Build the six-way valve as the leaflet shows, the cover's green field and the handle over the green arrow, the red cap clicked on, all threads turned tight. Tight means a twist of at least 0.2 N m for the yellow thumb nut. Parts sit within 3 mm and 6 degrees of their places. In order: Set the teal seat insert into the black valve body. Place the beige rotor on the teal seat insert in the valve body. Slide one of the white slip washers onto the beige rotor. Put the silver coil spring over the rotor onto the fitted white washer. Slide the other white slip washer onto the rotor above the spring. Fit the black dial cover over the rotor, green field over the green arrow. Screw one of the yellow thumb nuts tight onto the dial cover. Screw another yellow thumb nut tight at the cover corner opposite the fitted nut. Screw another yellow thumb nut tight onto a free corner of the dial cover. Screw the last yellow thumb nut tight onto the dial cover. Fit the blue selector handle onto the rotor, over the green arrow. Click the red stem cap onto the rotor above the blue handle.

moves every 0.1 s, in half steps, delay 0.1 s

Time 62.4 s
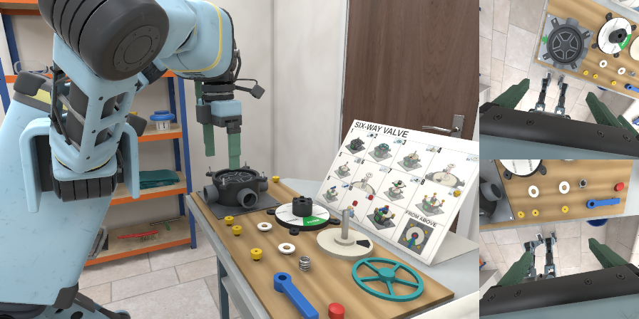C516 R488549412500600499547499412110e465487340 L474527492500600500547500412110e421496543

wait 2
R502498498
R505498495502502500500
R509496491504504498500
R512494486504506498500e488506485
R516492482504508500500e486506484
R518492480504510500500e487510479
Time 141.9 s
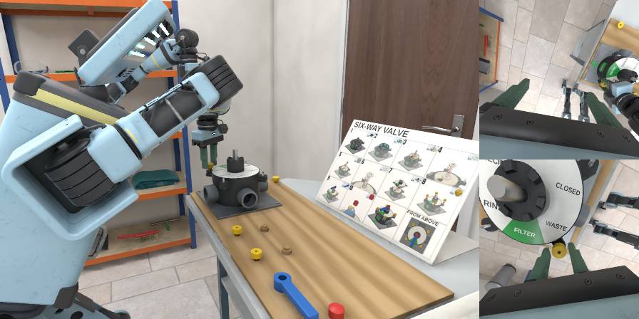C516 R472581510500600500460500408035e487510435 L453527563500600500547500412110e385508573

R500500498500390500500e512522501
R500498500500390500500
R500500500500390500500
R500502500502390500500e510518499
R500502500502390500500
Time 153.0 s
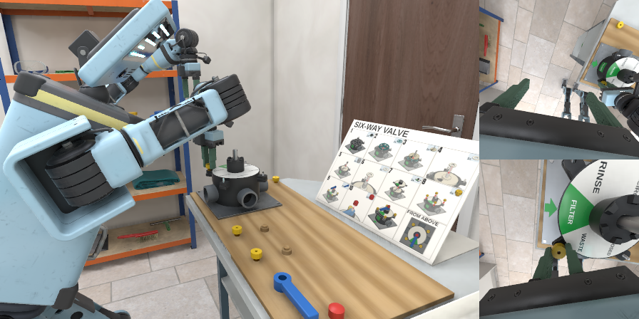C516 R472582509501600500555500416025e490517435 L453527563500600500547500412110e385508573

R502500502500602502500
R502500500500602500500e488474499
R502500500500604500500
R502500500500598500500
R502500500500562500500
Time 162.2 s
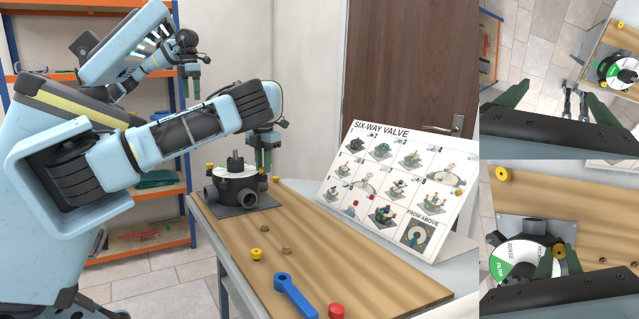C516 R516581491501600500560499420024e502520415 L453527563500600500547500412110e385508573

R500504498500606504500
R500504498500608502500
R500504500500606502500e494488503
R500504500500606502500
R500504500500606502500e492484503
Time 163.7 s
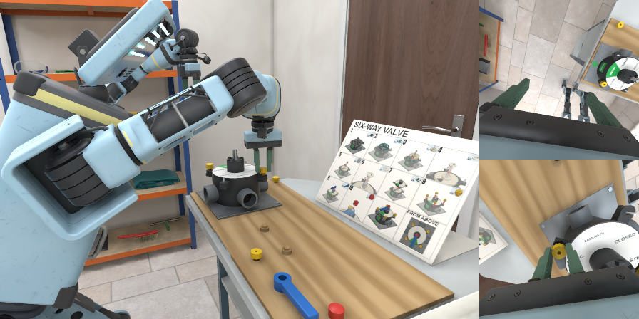C516 R516582491500600500401500486035e498511418 L453527563500600500547500412110e385508573

hold
R500500500500492500500
R500500500500456500500e502504500
R500500500500416498500
R500500500500398498500
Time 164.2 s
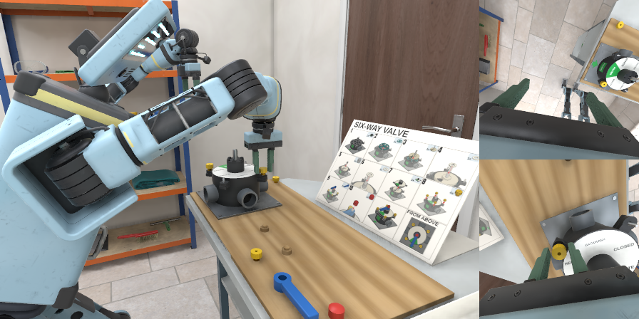C516 R516582491500600500411500454035e498512417 L453527563500600500547500412110e385508573

R500500500500394500500e510520497
R502500500500394500500
R500498500502394498500e507512495
R500500500500394498500
R500500500500394498500e506514499
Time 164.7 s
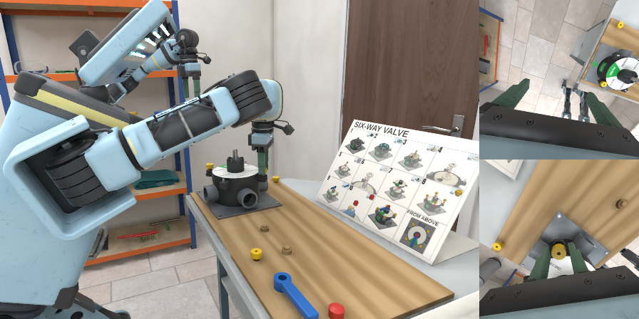C516 R516581491501600500491500400035e501517416 L453527563501600500547500412110e385508573

R500500500500394500500
R500500500500394500500e506514497
R500500500500394500500
R500500500500394498500e504512500
R500500500500394498500
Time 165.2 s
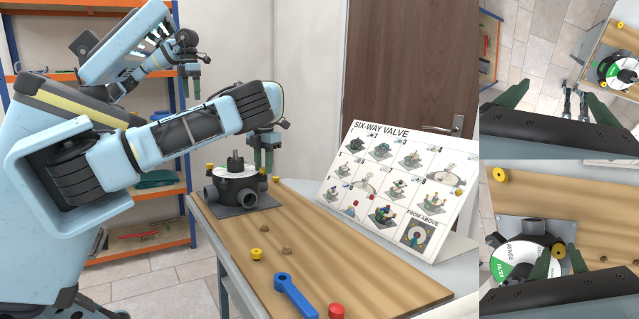C516 R516581491500600500573500432035e502520415 L453527563500600500547500412110e385508573

R500498500500394500500e504512500
R500500500500394500500
R500500500502394498500e504508498
R500502500500394498500
R500500500500394498500
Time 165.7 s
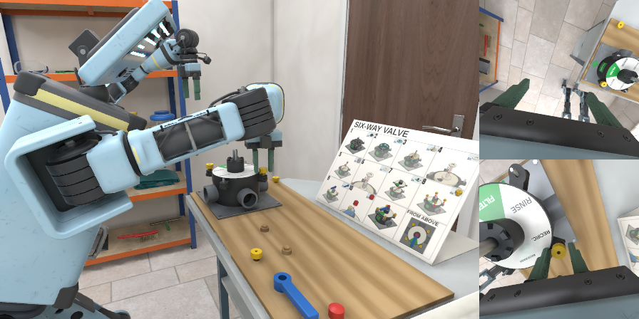C516 R516581491500600500594500535035e503524415 L453527563500600500547500412110e385508573

R500500500500394500500e502508498
R500498500500394500500
R500500500500394498500
R500502500500392498500e502510500
R500500500500392500500
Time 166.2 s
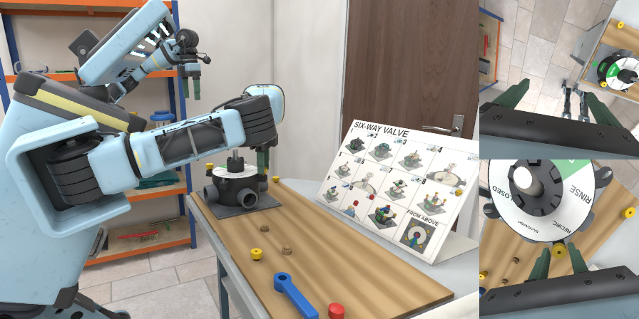C516 R516581491500600500520500598035e504527415 L453527563500600500547500412110e385508573

R500498500500394500500e502506500
R500500500502396500500
R500500500502394500500e502502500
R500500500500394498500
R500498502500402498500
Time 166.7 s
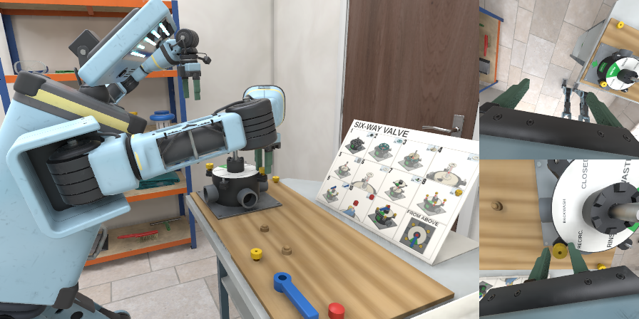C516 R516581491500600500435500576035e504529415 L453527563500600500547500412110e385508573

R498500500500438500500
hold
hold
R500502500500500500500
hold
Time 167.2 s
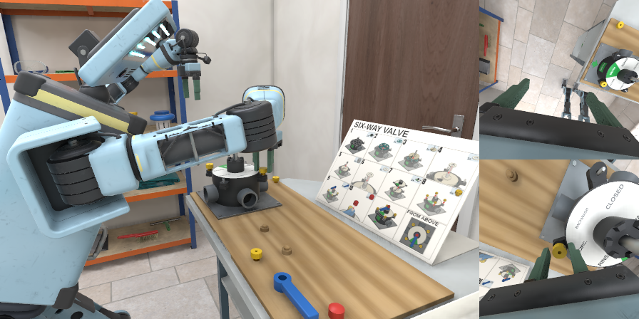C516 R516581491500600500412500547035e505530415 L453527563500600500547500412110e385508573

R500500500500500500465
hold
hold
R502500500
R502500500500508500500
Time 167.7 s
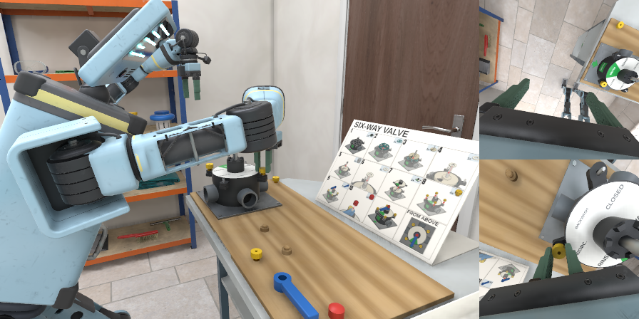C516 R516581491500600500412500547024e505530415 L453527563500600500547500412110e385508573

R502500500500544500500e500490498
R502500500500584500500
R502500500500604500500
R502500500500608500500e500492498
R502500500500606502500
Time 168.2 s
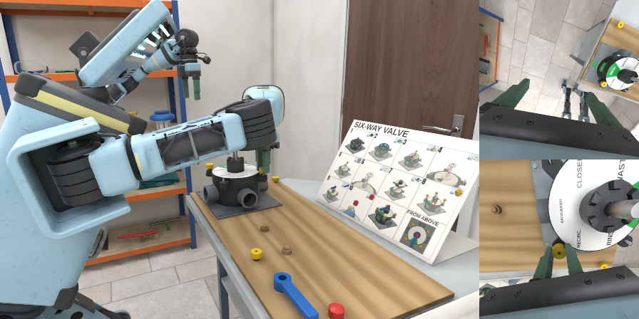C516 R516581491500600500466500594024e504528415 L453527563500600500547500412110e385508573

R502500500500606502500e498488500 Le498500500
R502500500500606502500
R502500500500606500500
R502500498500606502500e498488502
R502500498500606502500
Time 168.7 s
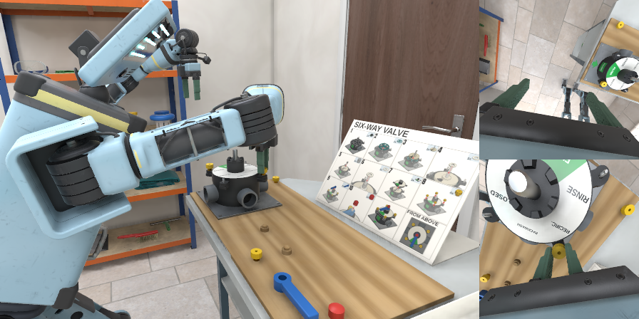C516 R516581492500600500552500585024e504527415 L453527563500600500547500412110e385508573

R502500498498606502500
R502500498498606502500e496488500
R502500498498606502500
R502500498498606502500e494484503
R502500498500606502500
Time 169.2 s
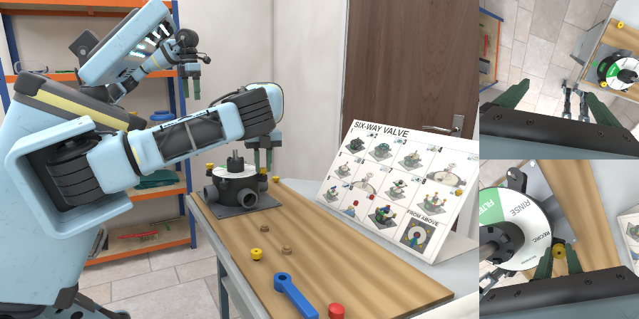C516 R516581492501600500600499501024e503523415 L453527563500600500547500412110e385508573

R502500498500606502500
R500500498500606504500e496486500
R500500498500606504500
R500500498500606502500
R500500498500606502500e495486505
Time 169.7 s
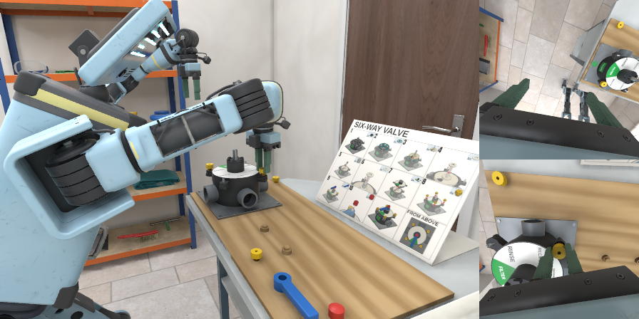C516 R516581491501600500546499411024e502519416 L453527563500600500547500412110e385508573

R500500498500606504500
R500500498500606502500
R500500500500606502500e492482503
R500500500500604502500
R500500500500606502500
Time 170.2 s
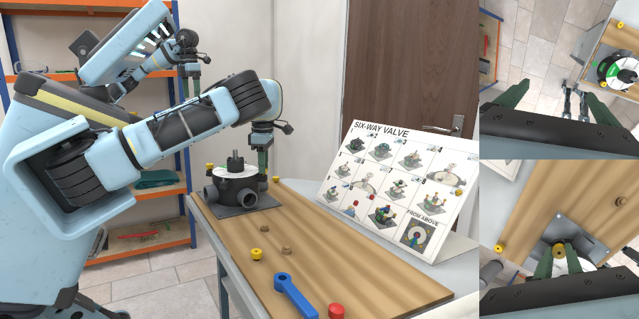C516 R516581491501600500450500413024e500515417 L453527562501600500547500412110e385508573

R500500500500606502500e490482503
R500500500500606502500
R500500500500598502500
R500500500500560502500
R500500500500522502500
